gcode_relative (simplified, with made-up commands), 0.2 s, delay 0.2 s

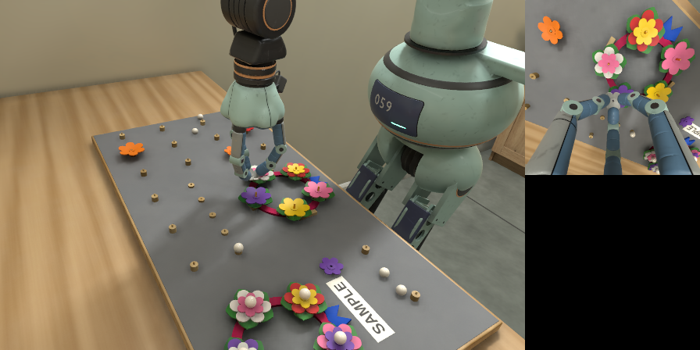R 478 82 78, 0 0 -100, -5 100 0, 14, tips 0 -13 147, 15 9 147, -12 9 147. Base. Camera 752 558 437, -44 -70 -56, -86 50 5

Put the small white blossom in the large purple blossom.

G91 G1 X0.9 Y3.9 Z-0.2 A-0.2 B0.0 C-0.4 S0.0
